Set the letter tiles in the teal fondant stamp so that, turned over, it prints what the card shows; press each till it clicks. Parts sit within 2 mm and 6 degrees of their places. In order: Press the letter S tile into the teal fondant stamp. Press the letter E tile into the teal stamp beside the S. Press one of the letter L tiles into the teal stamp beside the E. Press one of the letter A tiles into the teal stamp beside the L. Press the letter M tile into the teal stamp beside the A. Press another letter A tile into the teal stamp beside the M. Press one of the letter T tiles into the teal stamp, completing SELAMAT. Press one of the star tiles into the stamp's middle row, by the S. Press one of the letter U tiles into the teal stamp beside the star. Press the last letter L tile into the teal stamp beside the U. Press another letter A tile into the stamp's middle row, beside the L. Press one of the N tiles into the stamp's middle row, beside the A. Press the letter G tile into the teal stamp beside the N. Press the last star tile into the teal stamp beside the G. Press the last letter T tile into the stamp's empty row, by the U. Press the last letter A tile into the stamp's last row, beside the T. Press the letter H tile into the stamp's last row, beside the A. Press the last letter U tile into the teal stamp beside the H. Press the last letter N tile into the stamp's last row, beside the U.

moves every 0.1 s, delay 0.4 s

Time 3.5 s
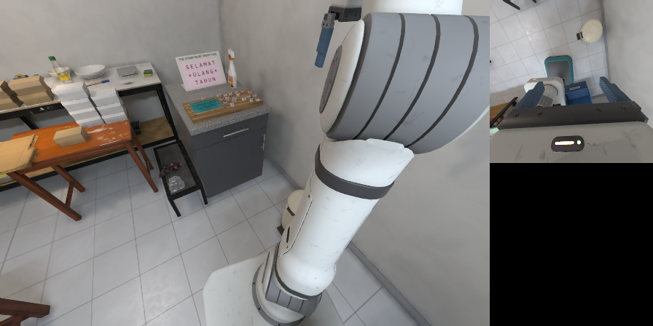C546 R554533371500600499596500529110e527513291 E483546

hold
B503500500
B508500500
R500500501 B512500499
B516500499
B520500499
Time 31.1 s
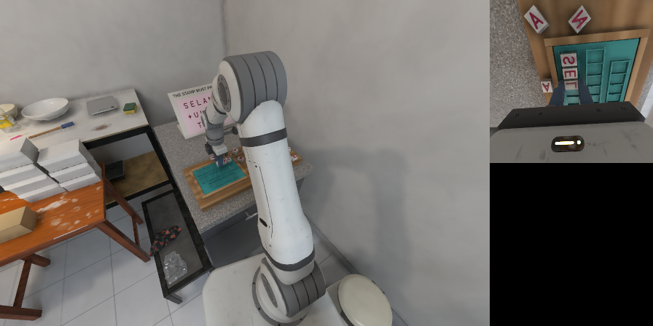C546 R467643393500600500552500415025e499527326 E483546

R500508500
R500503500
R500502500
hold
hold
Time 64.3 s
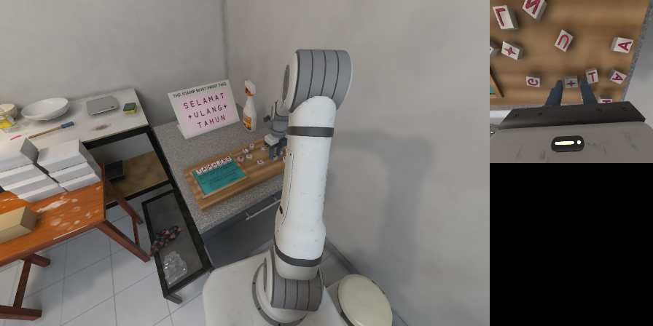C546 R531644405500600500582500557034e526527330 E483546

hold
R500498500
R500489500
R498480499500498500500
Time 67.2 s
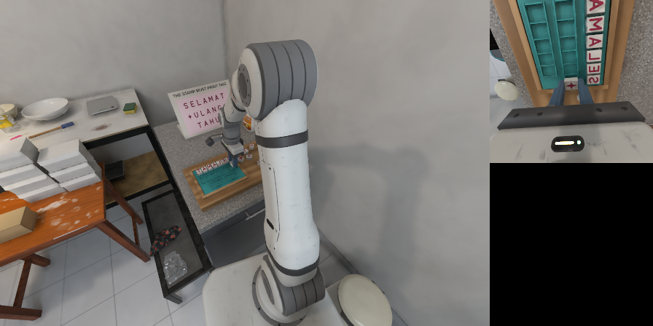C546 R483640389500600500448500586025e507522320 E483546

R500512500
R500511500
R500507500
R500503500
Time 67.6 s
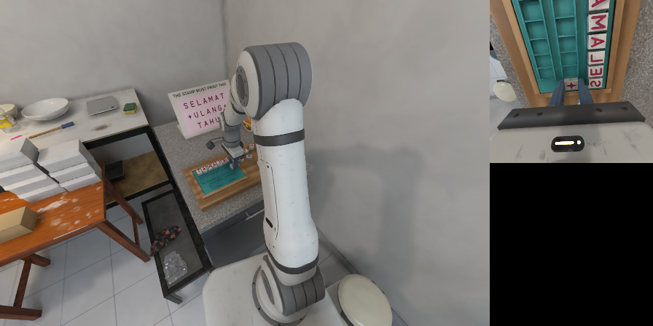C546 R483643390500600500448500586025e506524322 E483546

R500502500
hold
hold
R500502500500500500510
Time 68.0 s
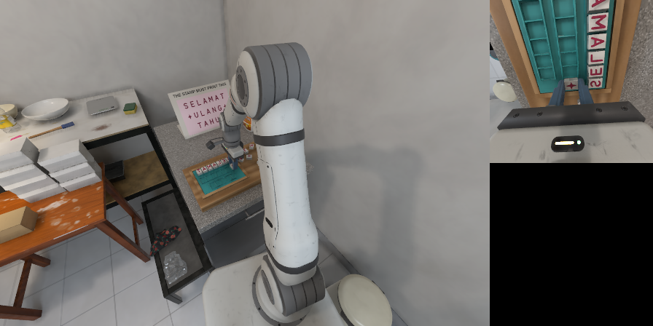C546 R483643389500600500448500586025e506524322 E483546

R500502500500500500509
hold
hold
R500493500
R500484500
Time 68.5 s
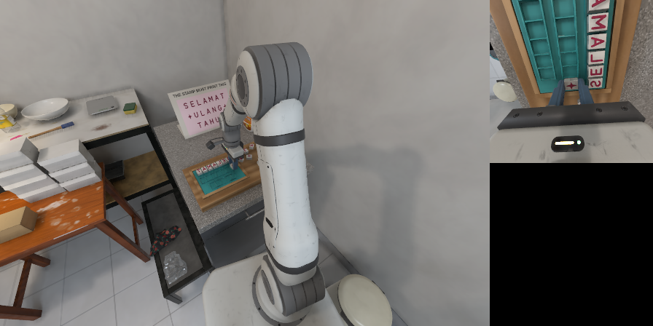C546 R483644389500600500448500586030e506524322 E483546

R506479501500501500500
R516482503499504500500
R531488507499509500500
R548492510500513500500
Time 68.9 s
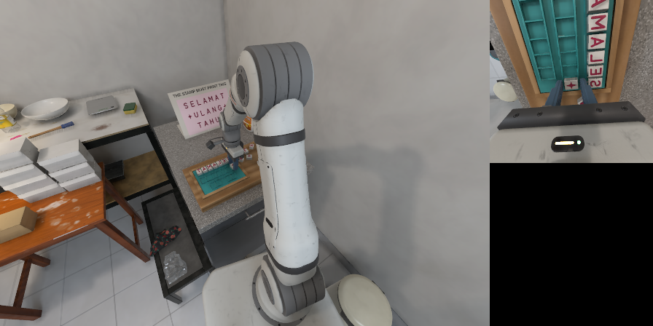C546 R483642389500600500448500586034e506523321 E483546

R558494511500516499500
R561496511500517499500
R560499513500517499500
R560501513500516500500
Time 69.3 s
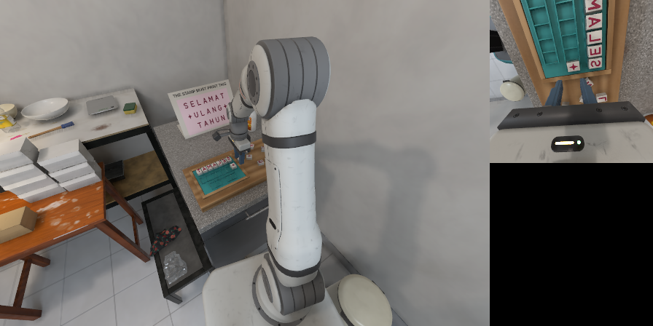C546 R493635391500600499456501590034e510521318 E483546

R560503512500516500500
R558505512500516499500
R548507510500513499500
R532508507500509499500
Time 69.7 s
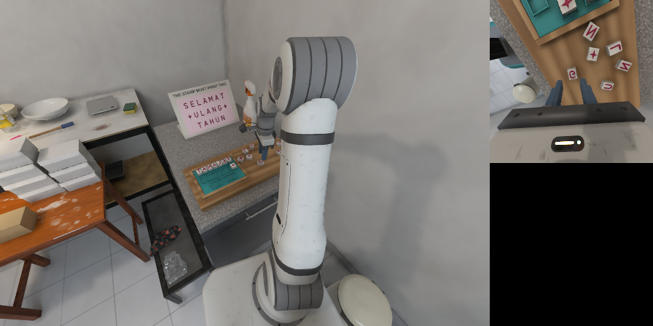C546 R519634397500600499480501598034e520521319 E483546

R518508504501505499500
R507508502
R501506500
hold
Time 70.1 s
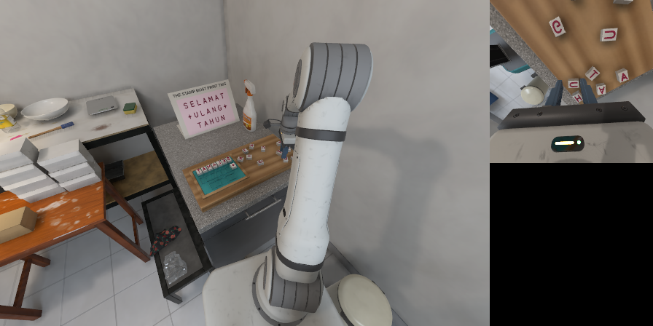C546 R541636401499600499501501600034e529524324 E483546

hold
hold
R500506500
R500512500
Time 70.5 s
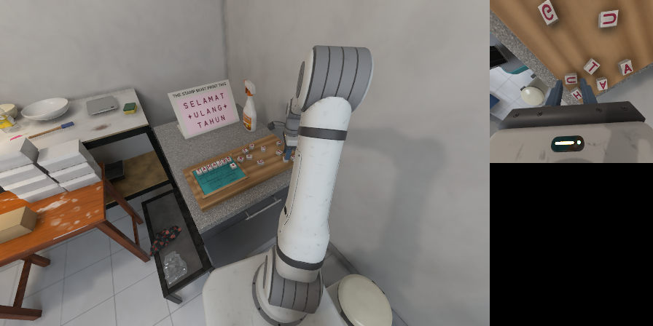C546 R544639401500600500504500600034e531525326 E483546

R500513500
R500511500
R500507500
R500503500
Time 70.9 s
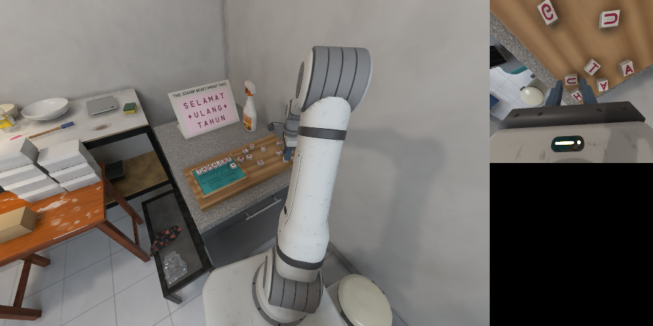C546 R544641402500600500504500600034e531526327 E483546

hold
hold
R500500500500500500466
hold
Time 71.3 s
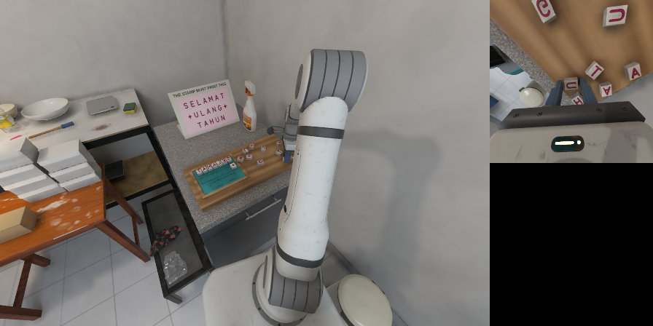C546 R544645402500600500503500600034e531527329 E483546

hold
hold
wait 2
R500498500
R500489500
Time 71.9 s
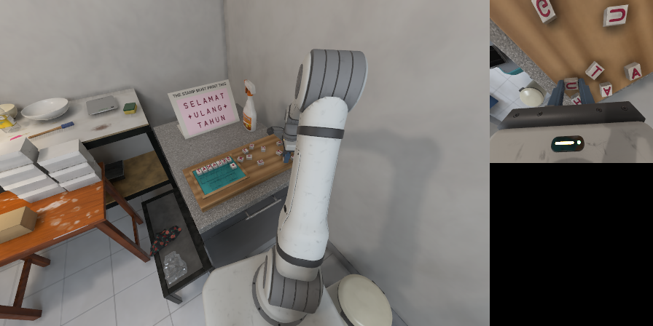C546 R544645401500600500503500600026e531527330 E483546

R499479499
R491475497500498500500
R479478495499495500500
R464485492499491500500
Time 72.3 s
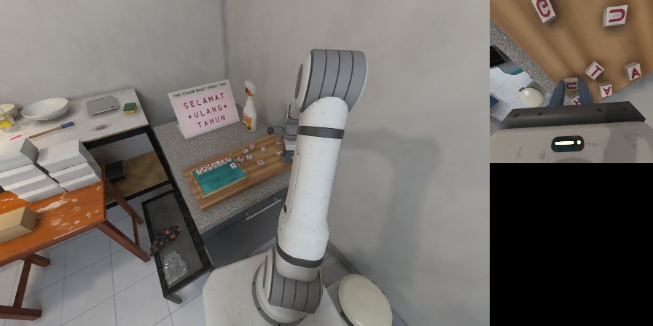C546 R544644401500600500504500600025e531527329 E483546

R452492488500488500500
R447495487500486500500
R446496487500486501500
R447499487500486501500
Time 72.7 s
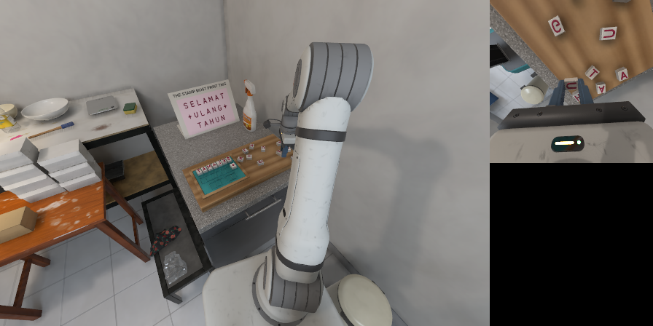C546 R538635400500600499498501600025e528524324 E483546

R447500487500487501500
R446502487499487501500
R447503488499486501500
R448504488500487500500
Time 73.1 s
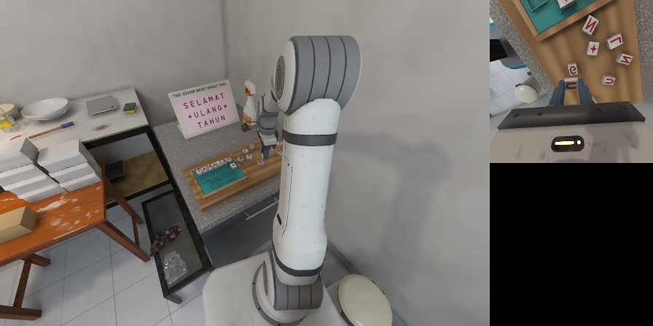C546 R515633395501600500478500598025e520521318 E483546

R452505489500488500500
R464508492500491501500
R478509495500494501500
R490508497
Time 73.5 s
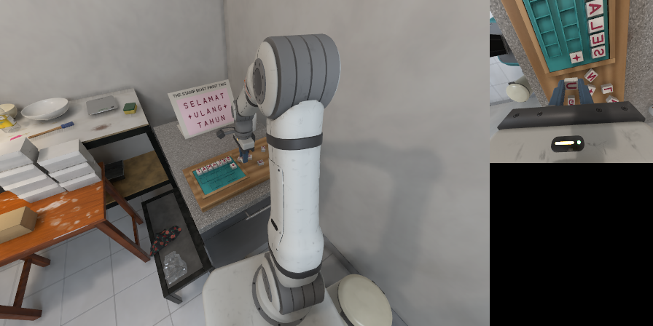C546 R492634389501600499459501591025e512520316 E483546

R497507499
hold
hold
hold
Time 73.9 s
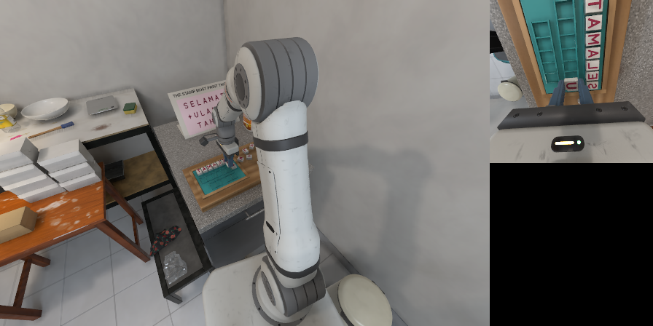C546 R478637386501600499448501586025e506521317 E483546

hold
hold
R500505500
R500510500
R500511500
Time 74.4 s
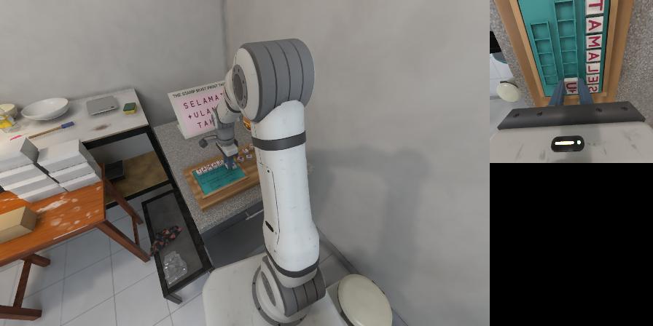C546 R478638386500600499448501586025e505522318 E483546

R500509500
R500511499
R500513500
R500512500
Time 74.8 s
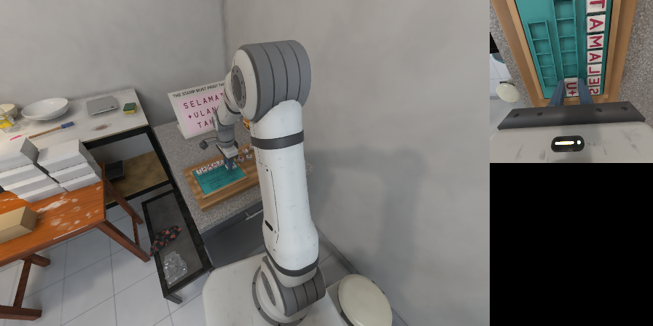C546 R478641386500600499448501586025e505522319 E483546

R500511500
R500507500
R500503500
R500502500
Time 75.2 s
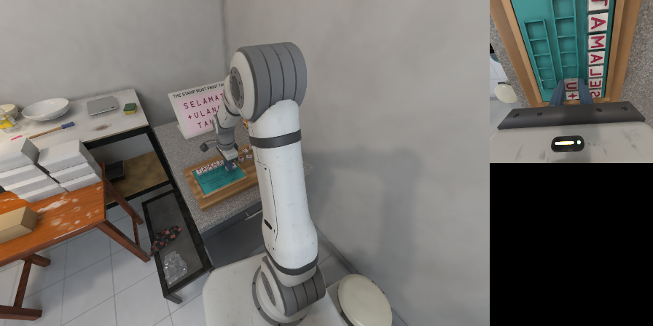C546 R478643387500600500448500586025e504523321 E483546

hold
hold
R500502500500500500510
R500502500500500500509
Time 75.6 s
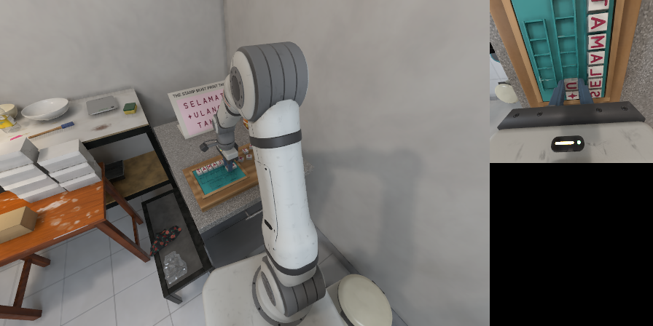C546 R478643386500600500448500586025e504523320 E483546

hold
hold
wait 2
R500494500
R500484500
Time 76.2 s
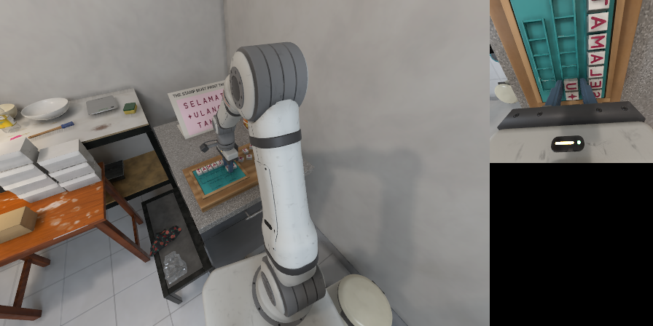C546 R478644386500600500448500586034e504523320 E483546

R503479505
R509482513500499500500
R518489527499498500500
R526494542499497500500
R531498550500497500500
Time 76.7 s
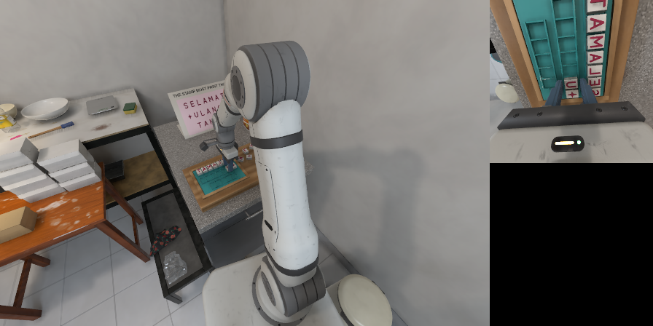C546 R478641386500600500448500586034e505522319 E483546

R531501549501497500500
R526504540
R518508528
R510509516500499500500
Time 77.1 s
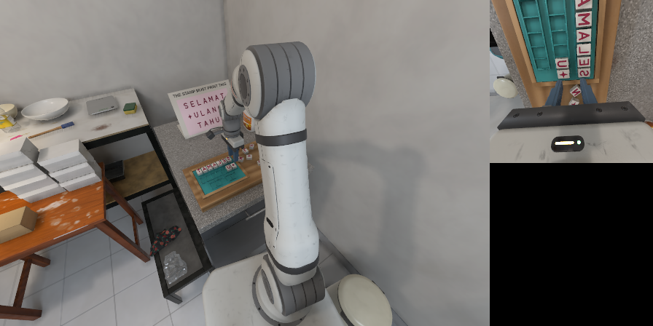C546 R485635397500600499446501584034e508524323 E483546

R503508506
R500505501
R500502500
hold
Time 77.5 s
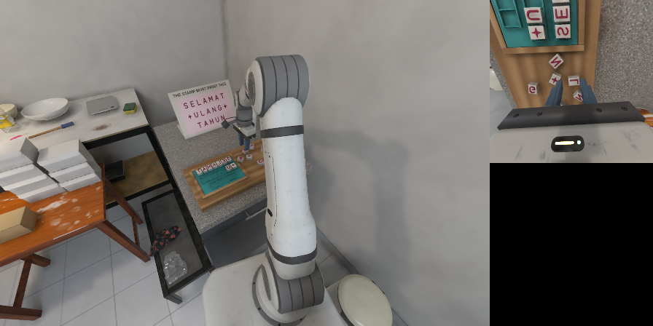C546 R496637414500600499444501583034e511531335 E483546

hold
hold
R499506499
R499512499
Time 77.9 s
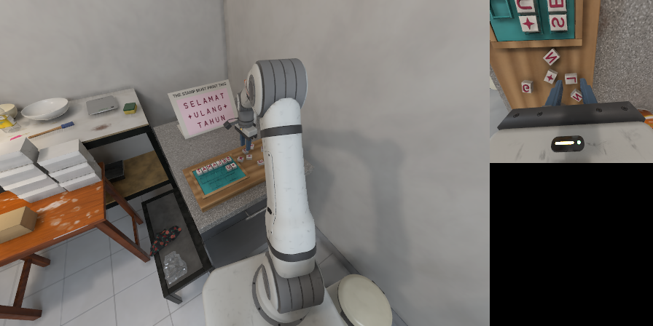C546 R497640416500600499443501582034e511533337 E483546

R500513500500500499500
R500511500
R500507500
R500503500501500500466
hold
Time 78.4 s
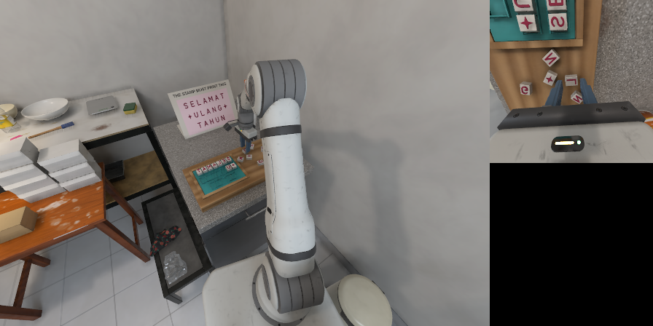C546 R497642416500600499443501582034e511533338 E483546

hold
hold
R500498500
R500489500
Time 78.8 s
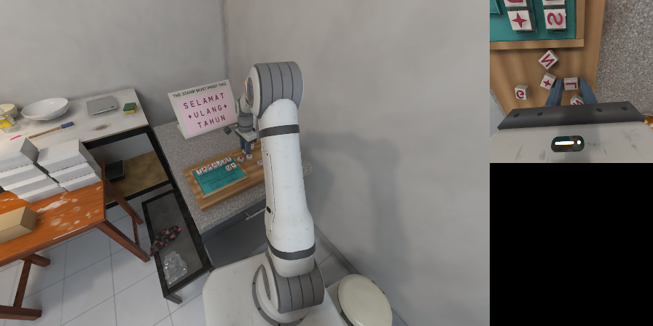C546 R497646416501600499443501582034e510535339 E483546

R500479499500502500500
R498476496500509500500
R495478493499518500500
R492486488499532500500
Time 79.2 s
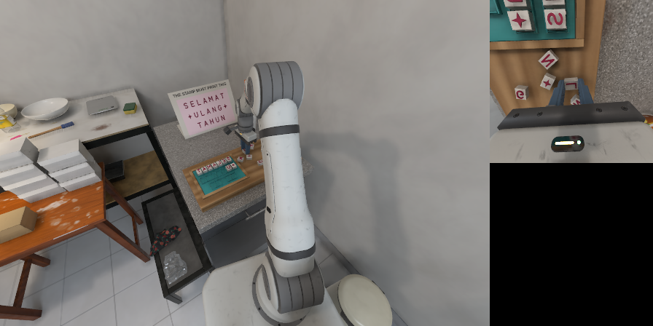C546 R497645416501600500443500582025e510534339 E483546

R489494484500543500500
R487497482500548500500
R487498482500549501500
R487498483500549501500
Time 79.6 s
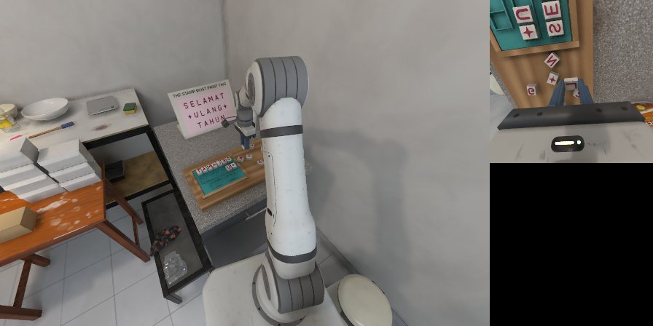C546 R496636415501600500455501589025e511531334 E483546

R487499482500549500500
R487499482500550500500
R488499482500550500500
R488499483500549500500
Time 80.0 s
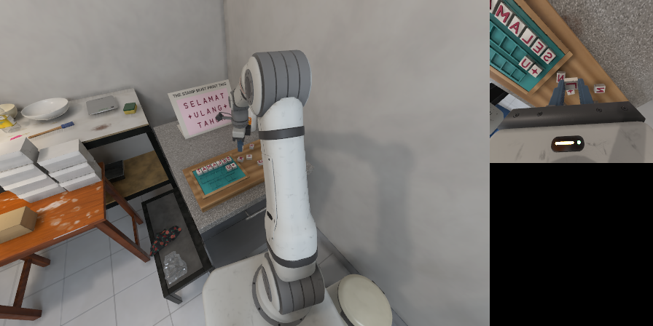C546 R491634407500600500522500598025e509527329 E483546

R487501482499549501500
R487501482499550501500
R488501483500550500500
R488502482500549500500
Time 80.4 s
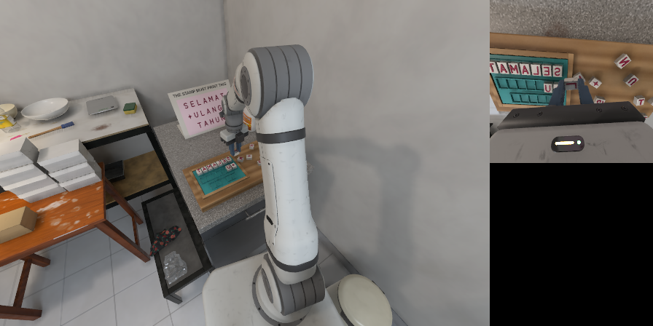C546 R485634400501600500582499557025e507524324 E483546

R487502482500549500500
R488502483500547500500
R489502485500544500500
R491505488500533501500
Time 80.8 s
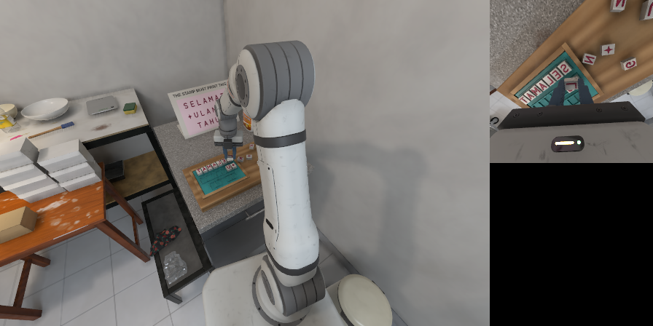C546 R479634392501600499599499487025e506523319 E483546

R495507492500521501500
R498508496500510500500
R499507500500503500500
hold
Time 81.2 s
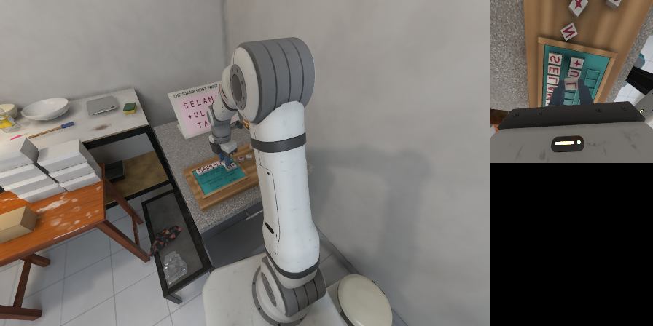C546 R474635385501600499568499426025e504521316 E483546

hold
hold
R500505500
R500511500
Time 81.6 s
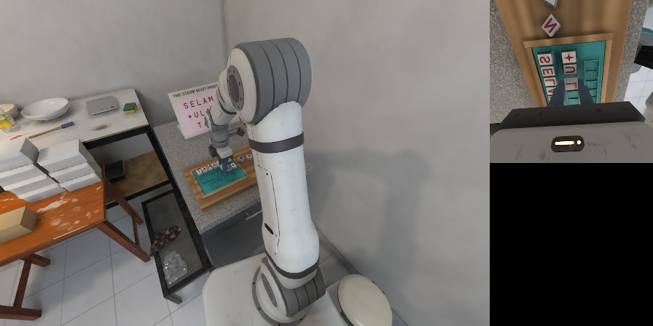C546 R473638383500600500552499415025e503521316 E483546

R500511500
R500509499
R500510499
R500513500
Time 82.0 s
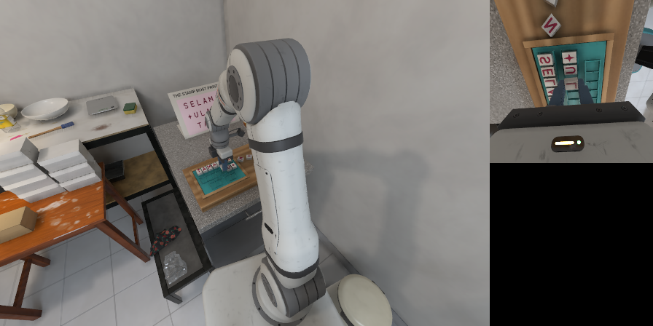C546 R473639383500600500552500415025e503522317 E483546

R500512500
R500511500
R500507500
R500503500
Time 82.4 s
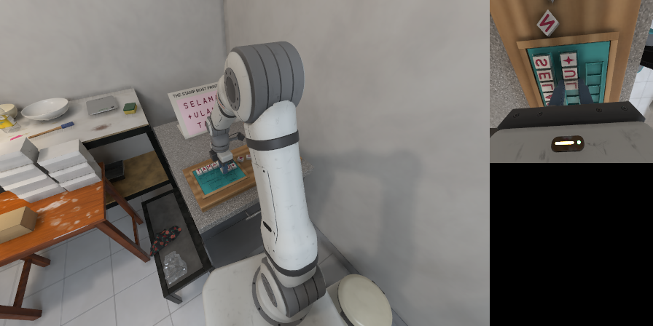C546 R473643383500600500552500415025e502523319 E483546

R500502500
hold
hold
R500502500500501500510
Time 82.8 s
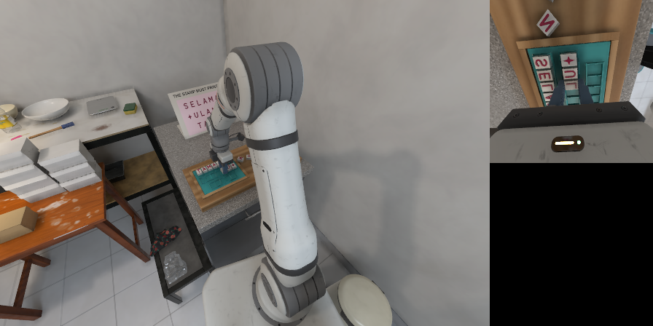C546 R473644383500600500552500415025e502523319 E483546

R500502500500501500509
hold
hold
R500493500
R500483500
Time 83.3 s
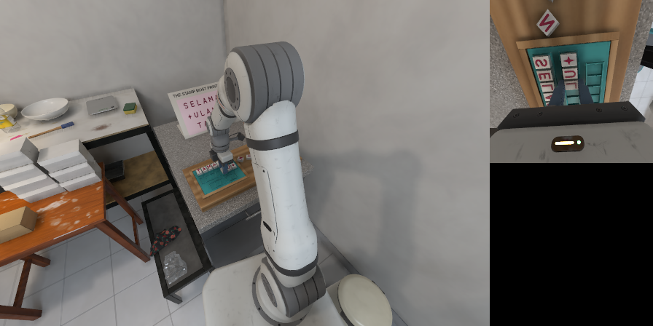C546 R473644383500600499552500414025e502523319 E483546

R505479503500497500500
R513483508500492500500
R524489518500485500500
R537493527500478499500
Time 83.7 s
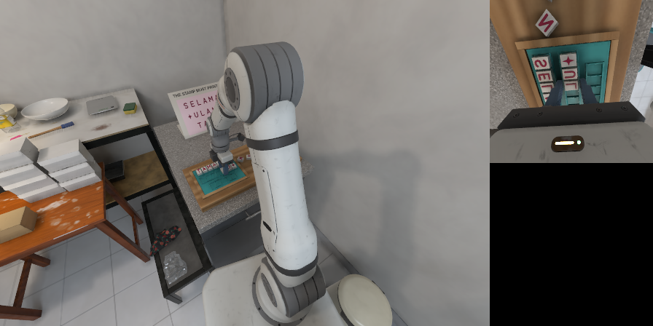C546 R473643383500600499551499414034e502523318 E483546

R545495531500474499500
R547496533500473500500
R547497533500472500500
R548498533500472499500
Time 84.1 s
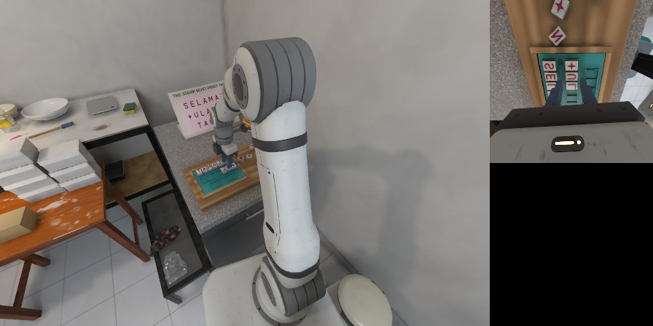C546 R478636387500600499561500421034e506521317 E483546

R547499533501472499500
R547500533501472500500
R547501533500472500500
R547503533500472499500
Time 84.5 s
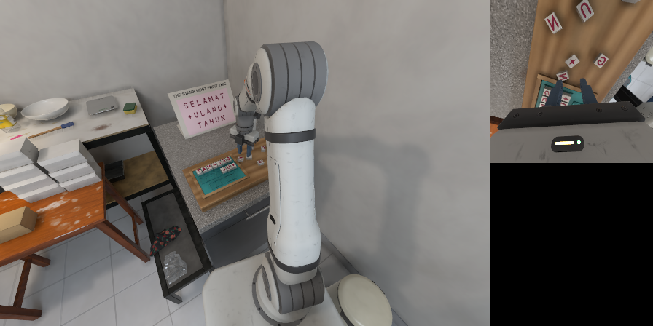C546 R498634401500600499587500451034e513524324 E483546

R546504532501472499500
R544504531501473500500
R537505526500478500500
R526508519500485499500
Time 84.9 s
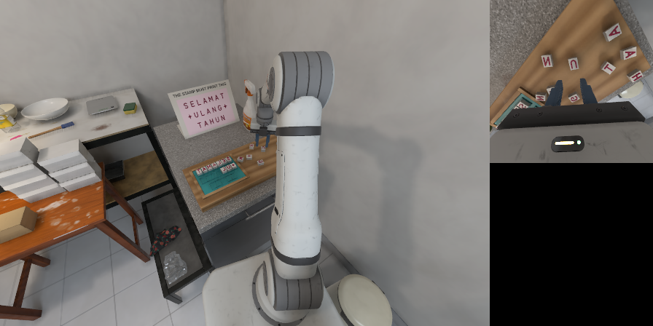C546 R519634415500600499600500491034e521529334 E483546

R514509510501491499500
R505507503
R501505500
hold
